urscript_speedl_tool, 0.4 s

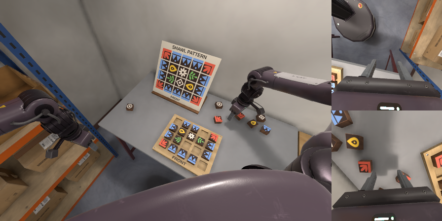R 393 650 431, 0 100 -1, -81 0 -59, 60. L -341 572 221, 0 100 0, -94 0 34, 60. Base. Camera 1516, 0 81 58, 100 0 0

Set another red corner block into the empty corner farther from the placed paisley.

speedl(in_tool([0.034, -0.158, 0.034, 0.01, -0.02, 0.25]), a=5) # right
rq_move(116) # right
speedl(in_tool([-0.001, 0.000, 0.000, 0.00, 0.00, 0.00]), a=5) # left
rq_move(116) # left
set_base([0.000, 0.000, 0.000])
